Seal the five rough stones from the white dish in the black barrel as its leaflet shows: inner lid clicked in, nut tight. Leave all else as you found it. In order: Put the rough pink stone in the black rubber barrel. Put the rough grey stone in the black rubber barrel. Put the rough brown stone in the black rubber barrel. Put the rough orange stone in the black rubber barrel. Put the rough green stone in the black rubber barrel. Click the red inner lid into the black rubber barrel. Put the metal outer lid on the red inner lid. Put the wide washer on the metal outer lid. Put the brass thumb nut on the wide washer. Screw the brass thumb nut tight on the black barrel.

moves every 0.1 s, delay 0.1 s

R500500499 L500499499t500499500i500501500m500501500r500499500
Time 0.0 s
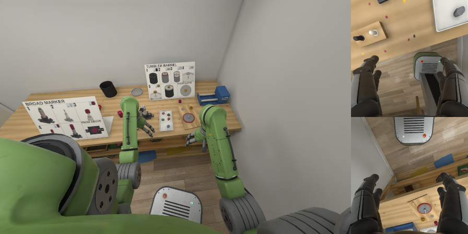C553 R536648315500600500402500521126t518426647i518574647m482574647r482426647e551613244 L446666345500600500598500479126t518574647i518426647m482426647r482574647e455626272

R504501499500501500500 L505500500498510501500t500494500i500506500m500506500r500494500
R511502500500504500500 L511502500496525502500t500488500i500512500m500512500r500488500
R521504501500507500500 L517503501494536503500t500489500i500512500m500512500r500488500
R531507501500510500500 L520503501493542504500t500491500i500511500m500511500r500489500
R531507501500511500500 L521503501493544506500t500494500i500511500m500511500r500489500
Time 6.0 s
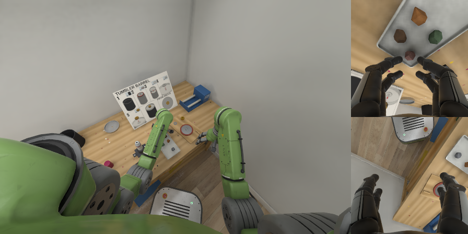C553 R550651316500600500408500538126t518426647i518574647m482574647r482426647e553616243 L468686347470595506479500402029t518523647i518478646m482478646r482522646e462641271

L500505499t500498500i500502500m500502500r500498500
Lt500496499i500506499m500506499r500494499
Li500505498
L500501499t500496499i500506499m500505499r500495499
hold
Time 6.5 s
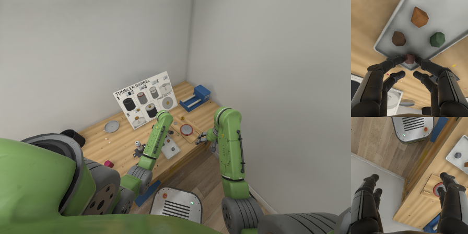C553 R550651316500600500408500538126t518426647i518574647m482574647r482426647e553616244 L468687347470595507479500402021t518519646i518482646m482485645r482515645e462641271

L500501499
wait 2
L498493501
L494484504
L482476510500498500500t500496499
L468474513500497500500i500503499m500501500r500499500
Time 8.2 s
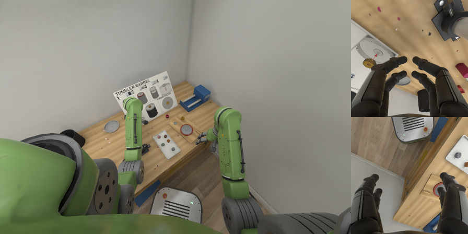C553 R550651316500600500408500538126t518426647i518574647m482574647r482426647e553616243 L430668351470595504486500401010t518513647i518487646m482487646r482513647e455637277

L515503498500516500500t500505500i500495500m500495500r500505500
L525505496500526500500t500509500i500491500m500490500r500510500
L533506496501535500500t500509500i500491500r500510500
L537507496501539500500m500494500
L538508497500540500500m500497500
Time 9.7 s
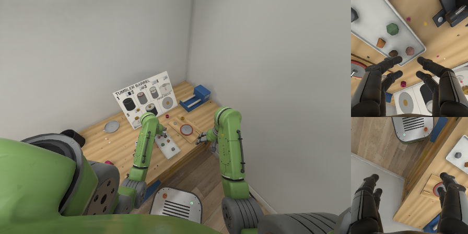C553 R550651316500600500408500538126t518426647i518574647m482574647r482426647e553616243 L472677350504595530401500512031t518523647i518477646m482477647r482523646e457644259

Lt500499500i500501500m500501500r500499500
L498503500501489500500t500497499i500504499m500504499r500496499
L496507500500473500500t500499500i500500501m500501500r500499500
L496511500500463500500i500500501
L497512501500459500500
L498514500500470500500
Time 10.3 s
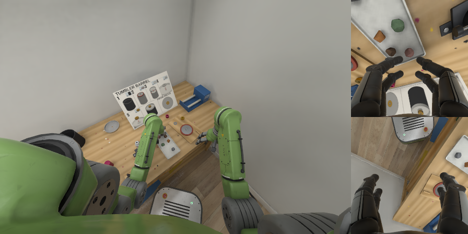C553 R550651316500600500408500538126t518426647i518574647m482574647r482426647e553616244 L471681350491595529404500471029t518522647i518478647m482478646r482522646e458643261

L499516499501487500500t500499500i500502499m500501500r500499500
L499513498t500495500i500506499m500505500r500496500
L499507499500500500500
Lt500495500i500505500m500505500r500496500
L500501499t501500500i500499500m500505500r500496500
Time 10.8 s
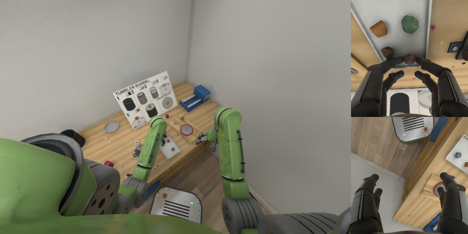C553 R550651316500600500408500538126t518426647i518574647m482574647r482426647e553616244 L470687351486595527412500453022t518519647i518481646m482482646r482519646e458644261

Lm500505500r500496500
Lr500496500
Lt500497499i500504499m500502499r500498499
Lt500495499i500507498m500504498r500496498
hold
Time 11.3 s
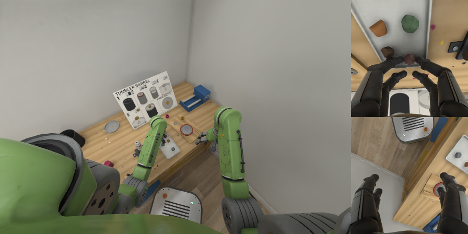C553 R550651316500600500408500538126t518426647i518574647m482574647r482426647e553616244 L470687351486595527412500453022t519519646i518481646m482488646r482514646e458644261

Lm500502499
hold
hold
L499492499
L494483498500501500500
L480475497501503500500r500501501e498501498
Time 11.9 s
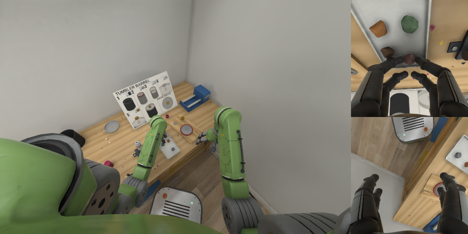C553 R550651316500600500408500538126t518426647i518574647m482574647r482426647e553616244 L469685351486595527411500453020t519518647i518482646m482490645r482511645e458643261

L465472495500505500500e496501496
L453473495500506500500m500499500e496499497
L445477495500506500500e496498498
L442481495500507501500e495499501
L442483495500507501500e495498505
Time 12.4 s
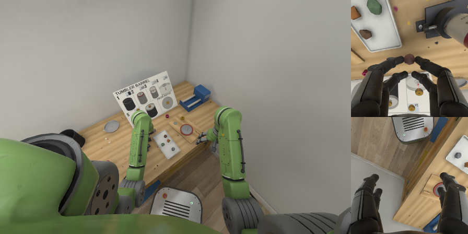C553 R550651316500600500408500538126t518426647i518574647m482574647r482426647e553616244 L447671348489595529407501463020t519518647i518482646m482490645r482512645e456643260

L442484494500506501500e493498510
L441485494500506501500m500501500r500499499e489497513
L441486494500506501500e486496516
L441487494500506501500i501506499e481495518
L441488494500506501500i501506499e477494519
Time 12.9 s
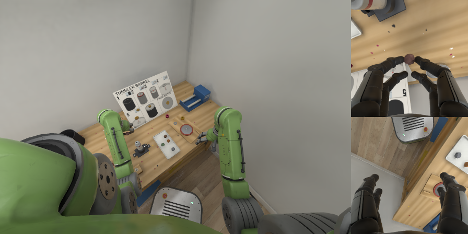C553 R550651316500600500408500538126t518426647i518574647m482574647r482426647e553616243 L416664345493595530403501474020t519518647i518482646m482490645r482511645e449641267

L441488494500507501500e473492519
L441489494500507501500e469491519
L441490494500506501500e466489518
L441490494500506501500e465487517
L441490493500506501500e462485515
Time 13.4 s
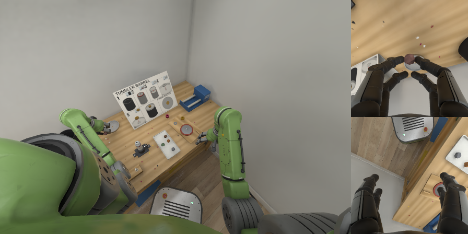C553 R550651316500600500408500538126t518426647i518574647m482574647r482426647e553616243 L384659342497595531401501487020t519518647i518482647m482490645r482511645e432635277

L441491493500506501500e461483514
L441492494500506502500
L441493494500506502500i501506498
L442494494500506501500
L443496494500506501500i501506498
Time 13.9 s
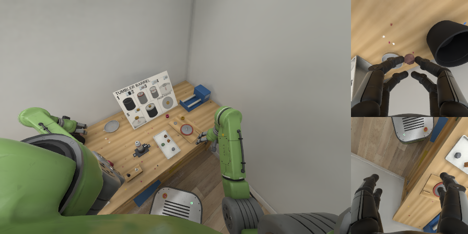C553 R551651316500600500408500538126t518426647i518574647m482574647r482426647e553616243 L352655339501595531400501500020t519518647i518482647m482490645r482511644e410623283

L446499495500506502500i501506498
L459503496501504502500i501506498
L474506497501502502500i501506498
L488505498500501502500i501506498
Li501506498
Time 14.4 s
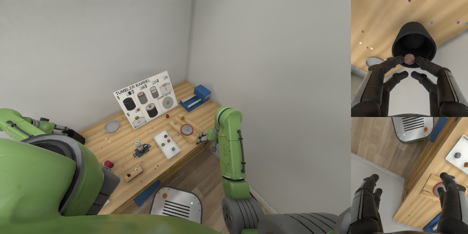C553 R551650316500600500408500538126t518426647i518574647m482574647r482426647e554616243 L330657337503595531400501508020t519518647i518482647m482490645r482511645e396611284

Li501506498m500499500r500501500
Li501506498
Li502506498
Li502506498
L501499500i502506498
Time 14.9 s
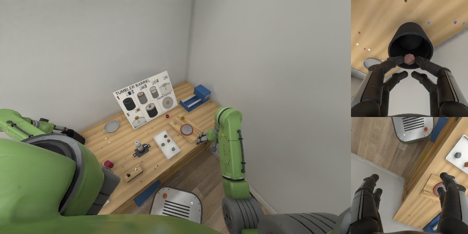C553 R551651316500600500408500538126t518426647i518574647m482574647r482426647e553616243 L329657337502595531400500508020t519518647i518482647m482489645r482512645e396612284

Li502506498
Li502506498
L502498499i502506498
Li502506498
Lt499497499i502506498
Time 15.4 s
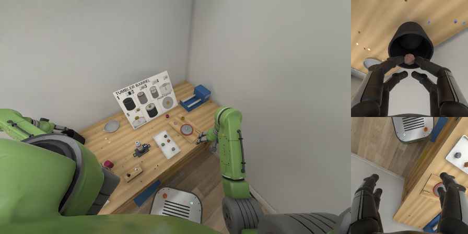C553 R551651316500600500408500538126t518426647i518574647m482574647r482426647e553616243 L330657337502595531400500508020t519518647i518482647m482489645r482512645e396612284

L500503498i502506498
L500510498i502506498
L499515498i502505498
L499517497i502505498
L500514497t500498499i501503499
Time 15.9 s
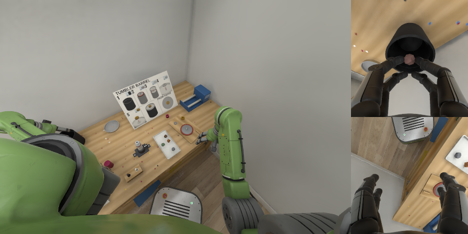C553 R551651316500600500408500538126t518426647i518574647m482574647r482426647e553616243 L329663337502595531400500508020t518518647i518482647m482489645r482512645e396613284

L501508498t501500500i500500501
L501503499t500501500i500499500m500499500r500501500
Lt500502500i500498500m500498500r500502500
Lt500503500i500498499m500497500r500503500
Lt500503500i500497500m500492501r500506501
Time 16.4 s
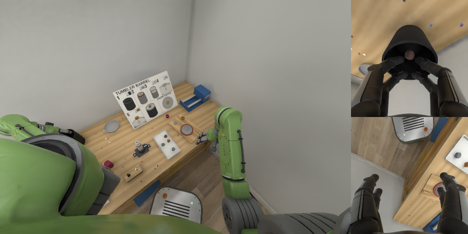C553 R551651316500600500408500538126t518426647i518574647m482574647r482426647e553616243 L329666337502595531400500508024t518520647i518480647m482488645r482514645e397613284

Li500498500m500492501r500506501
Lm500493502r500506502
Lm500496501
Lm500497501r500503501
hold
L501498498
hold
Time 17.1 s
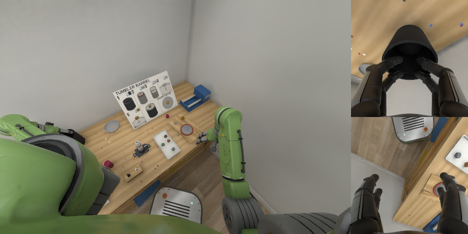C553 R551651316500600500408500538126t518426647i518574647m482574647r482426647e553616243 L329666337502595531400500508028t518522647i518478647m482478647r482522647e397613284

hold
hold
L501489499t500501500i500499500m500499500r500501500
L505478499
L521475500
L540478502
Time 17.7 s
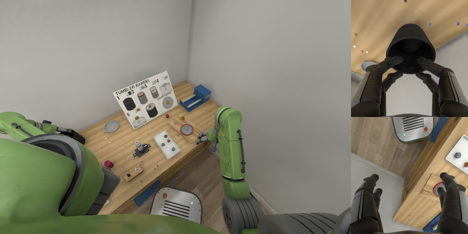C553 R551650316500600500408500538126t518426647i518574647m482574647r482426647e554616243 L333659337502595531400499508030t518523647i518477647m482478647r482523647e399615283

L553482503500500499500
L560490503
L561490504e536521496
L562492503e536519494
L563492501
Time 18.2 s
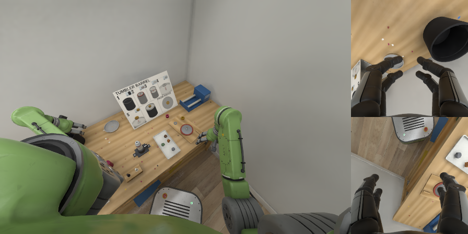C553 R551651316500600500408500538126t518426647i518574647m482574647r482426647e553616243 L363652339501595531400498507030t518523647i518477647m482477647r482523647e419628280

L564493501
L564495501
L563497501
L563498500
L564500500
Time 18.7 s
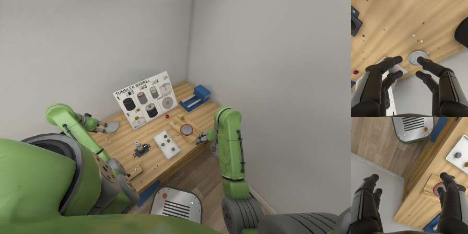C553 R550651316500600500408500538126t518426647i518574647m482574647r482426647e553616244 L396650340501595531400499508030t518523647i518477647m482477647r482523647e439633274

L564501499
L563502498
L563504497
L563506497
L563508496
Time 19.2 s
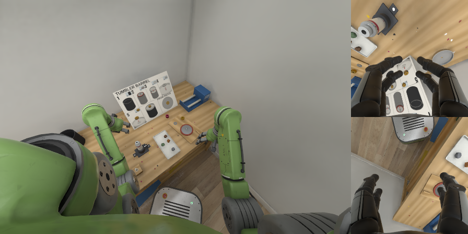C553 R550651316500600500408500538126t518426647i518574647m482574647r482426647e553616244 L430651340501595531400499508030t518523647i518477647m482477647r482523647e453636262

L563510495
L562512494
L561514493
L561517492
L560520490
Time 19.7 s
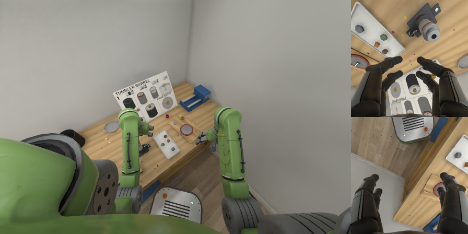C553 R550651316500600500408500538126t518426647i518574647m482574647r482426647e553616244 L462658338501595531400499508030t518523647i518477647m482477647r482523647e456638252

L558523488
L556525487
L553528487
L548530486
L537525487
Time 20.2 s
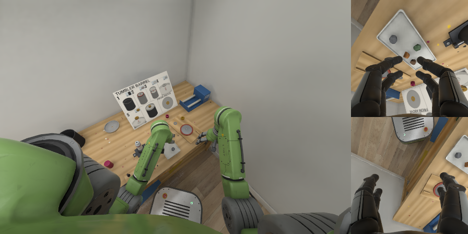C553 R550651316500600500408500538126t518426647i518574647m482574647r482426647e553616244 L491672331501595531400499508030t518523647i518477647m482477647r482523647e454640250

L524518491
L512510495
L504503497
hold
hold
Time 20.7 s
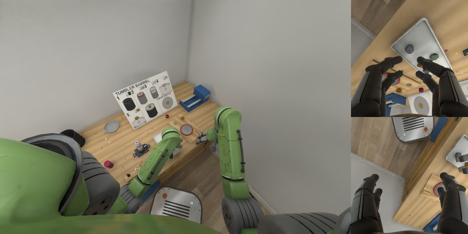C553 R550651316500600500408500538126t518426647i518574647m482574647r482426647e553616244 L498677329502595531400499508030t518523647i518477647m482477647r482523647e453641250

hold
hold
L499500500
hold
L499500499
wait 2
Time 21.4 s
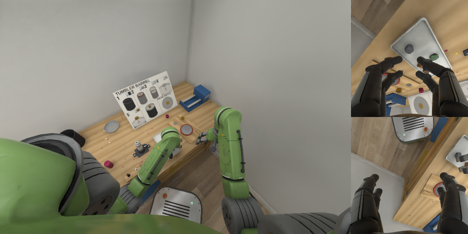C553 R550651316500600500408500538126t518426647i518574647m482574647r482426647e553616244 L497677329502595531400500508030t518523647i518477647m482477647r482523647e453641250

hold
L500509498500495500500
L501519497500491500500
L501522497
L500518499500498500500t500497500i500503500m500503500r500497500
L499512499t500495500i500509500m500505500r500491500
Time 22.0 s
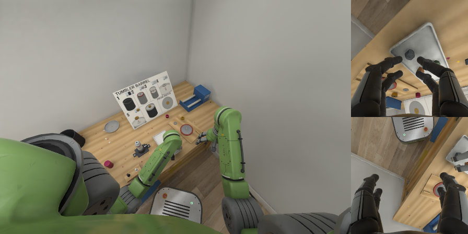C553 R550651316500600500408500538126t518426647i518574647m482574647r482426647e553616244 L498685329499595531400499500030t518523647i518477647m482477647r482523647e453642249

L500505499t500495500i500505500m500505500r500495500
Lt500495500i500506500m500505500r500495500
Lt500499500i500501500m500505500r500496500
L499502499t500498499i500502499m500501499r500499499
Lt500495498i500507498m500505498r500495498
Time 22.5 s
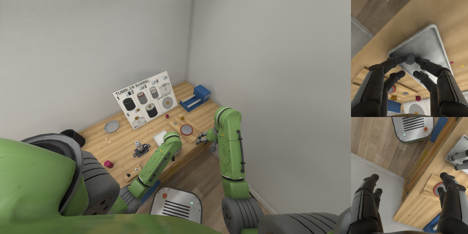C553 R550651316500600500408500538126t518426647i518574647m482574647r482426647e553616244 L498687329500595531400500499021t518519647i518482647m482484647r482515647e453642249

Li500507498
hold
hold
L498492501500499500500
L495482505500498500500
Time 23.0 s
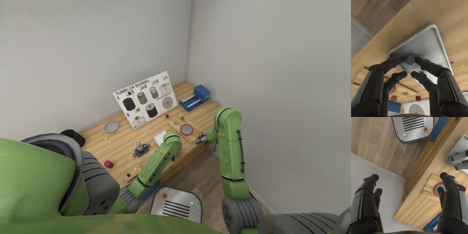C553 R550651316500600500408500538126t518426647i518574647m482574647r482426647e553616244 L498687329500595530400500499020t518518647i518482647m482488645r482511645e453642250

L485472514501496500500
L472468521500493500500i500506498m500499500
L459469522500492500500
L449474518500491501500
L443478514500491501500
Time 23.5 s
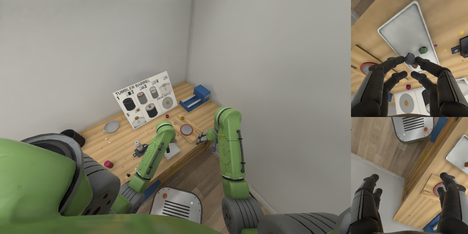C553 R550651316500600500408500538126t518426647i518574647m482574647r482426647e552616244 L483672338497595530401501489019t518518647i518482647m482488645r482511645e456640253

L441480511501491501500
L440483508501490501500i500507498m500501500
L440485507500490501500
L438486506500491501500e499499513
L438488505500491501500e497500515
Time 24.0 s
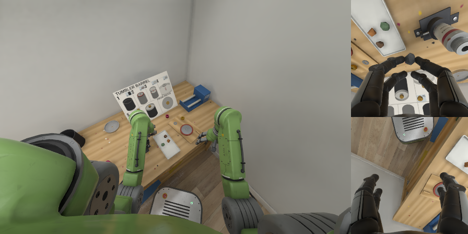C553 R550651316500600500408500538126t518426647i518574647m482574647r482426647e553616244 L452663343492595530404501472019t518518647i518483647m482488645r482511645e456638257

L438489503500490501500e494498517
L438489502500490502500e491497518
L438491501500490502500e488497520
L438492501500491501500e484496521
L437492500500491501500e480495521
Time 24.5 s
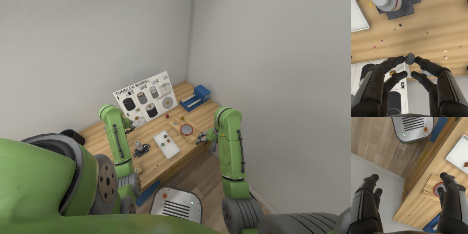C553 R550651316500600500408500538126t518426647i518574647m482574647r482426647e553616243 L418657345487595528410501456019t518518647i518483647m482488645r482511645e451636267

L437493499500490501500e477495520
L438495498500490501500e475494519
L438495497500491501500e472493518
Re500499500 L438495496500491501500e470493518
L438496496500490502500
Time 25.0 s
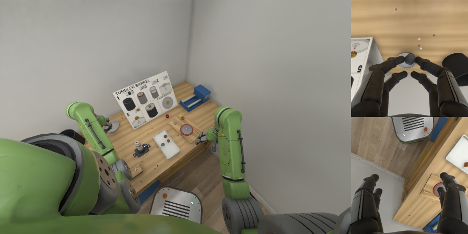C553 R550650316500600500408500538126t518426647i518574647m482574647r482426647e553615243 L384654344483595525419501442019t518518647i518483647m482488645r482511645e436632278

L438498495500490502500
L438499493501491501500
L438500492501491501500
L439501491500490501500
L440503489500490502500
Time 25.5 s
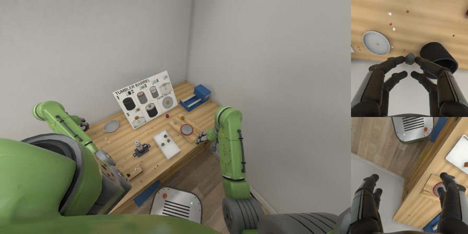C553 R551650316500600500408500538126t518426647i518574647m482574647r482426647e553615243 L351654341479595521430501429019t518518647i518483647m482488645r482511645e417624284

L444504488500491502500
L457504489501493502500
L471502492501495502500
L486501495
hold
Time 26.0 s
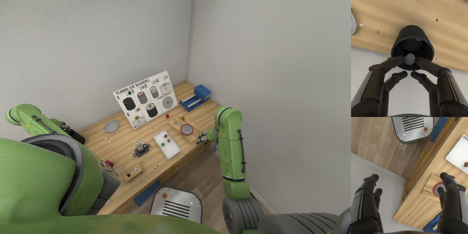C553 R551650316500600500408500538126t518426647i518574647m482574647r482426647e554615243 L327656336476595519440500420019t518518647i518483647m482488645r482511645e406617285

L501499499
hold
hold
hold
L501507499
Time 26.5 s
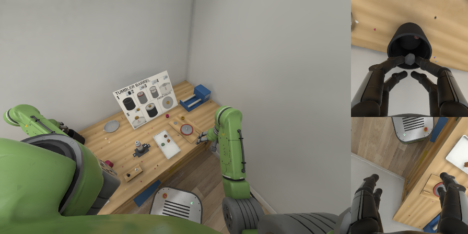C553 R551650316500600500408500538126t518426647i518574647m482574647r482426647e553615243 L327656336475595519440500420019t518518647i518483647m482488645r482511645e406617285

L501514500
L501518499
L500516499500500500500t500498499i500505498
L501511499t500499500i500502500
L501505499t500501500i500499500m500499500r500501500
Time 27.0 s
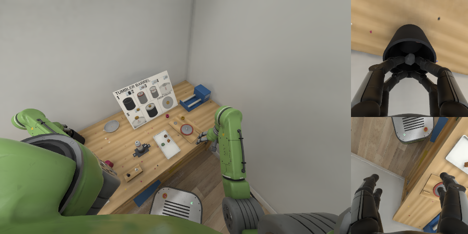C553 R551650316500600500408500538126t518426647i518574647m482574647r482426647e553615243 L327665336475595519440500420020t518518647i518483647m482488645r482511645e407619285

L501501499t500501500i500498500m500498500r500502500
Lt500502500i500498500m500497500r500503500
L501499499t500503500i500497500m500495501r500505501
Li500497500m500493501r500508501
Lm500493501r500507501
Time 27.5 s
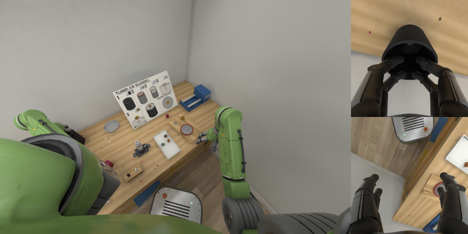C553 R551650316500600500408500538126t518426647i518574647m482574647r482426647e553615243 L327665336475595519440500420026t518522647i518479647m482484646r482516645e407620285

Lm500495501r500506501
hold
hold
Lm500499500
L502498498
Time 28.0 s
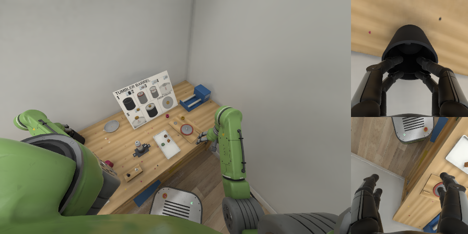C553 R551650316500600500408500538126t518426647i518574647m482574647r482426647e553615243 L327665336475595519440500420028t518522647i518478647m482479646r482521646e407620285

hold
hold
hold
L500489499m500499500r500501500
L503479499
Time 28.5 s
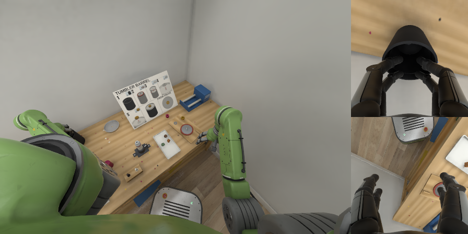C553 R551650316500600500408500538126t518426647i518574647m482574647r482426647e553615243 L327664336475595519440500420028t518522647i518478647m482478646r482522646e407619284

L517474500500497500500
L534477502500495500500
L549482503500494500500
L558489503500493499500
L561494504500492499500
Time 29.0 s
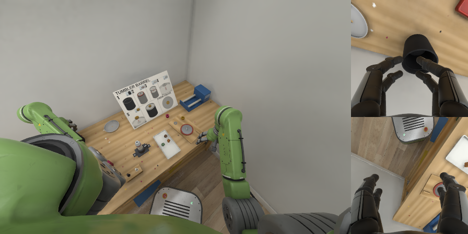C553 R551650316500600500408500538126t518426647i518574647m482574647r482426647e553615243 L346653337473595517447500415028t518522647i518478647m482478646r482522646e419624283

L561497504500493499500
L561499504500493499500
L561500504499492498500
L561501504499492498500
L561503504500493499500
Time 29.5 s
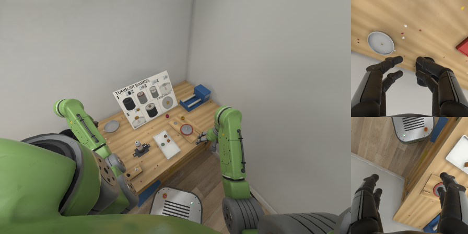C553 R550650316500600500408500538126t518426647i518574647m482574647r482426647e553615243 L378653340471595513459500409028t518522647i518478647m482478646r482522646e438629278

L562504503500493499500
L562505503500492499500
L561506504500492499500
L561507504500493499500
L561508504500493499500
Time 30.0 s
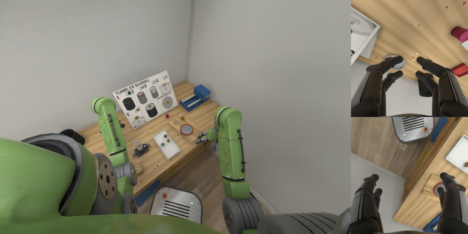C553 R550650316500600500408500538126t518426647i518574647m482574647r482426647e553615243 L410655342469595509472500404028t518522647i518478647m482478646r482522646e451629271

L561510503499492498500
L560512504500492498500
L560513504500493499500
L560514503500493499500
L560515503500492499500
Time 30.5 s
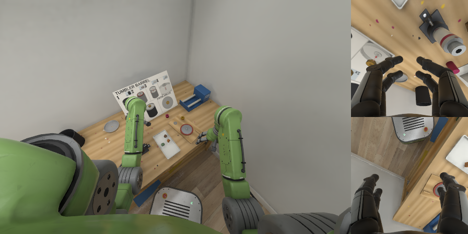C553 R550650316500600500408500538126t518426647i518574647m482574647r482426647e553615243 L442662345468595504486500401028t518522647i518478647m482478646r482522646e457626269

L559517504500492499500
L558519504500492499500
L556521503500493498500
L553522503500493498500
L541519502501495499500
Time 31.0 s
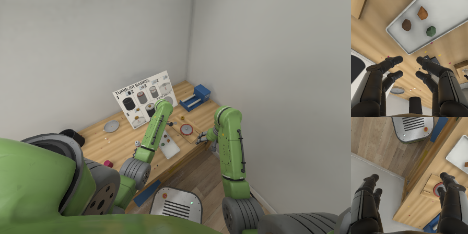C553 R550650316500600500408500538126t518426647i518574647m482574647r482426647e553615243 L472672347468595499500499400028t518522647i518478647m482478646r482522646e465622276

L527513501501496499500
L513507500
hold
hold
hold
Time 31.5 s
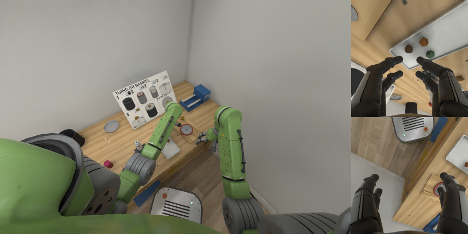C553 R550650316500600500408500538126t518426647i518574647m482574647r482426647e553615243 L479676348469595499504500400028t518522647i518478647m482478646r482522646e467622278

L500499499
hold
L500505500
L501514501
L501520501
L500520501
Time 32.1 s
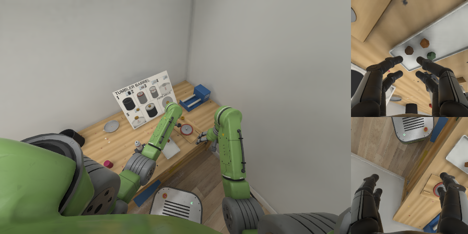C553 R550650316500600500408500538126t518426647i518574647m482574647r482426647e552615243 L479680348469595499504500400028t518522647i518478647m482478646r482522646e467624279

L499514500
hold
hold
L500499499
Lt500494500i500506500m500505500r500495500
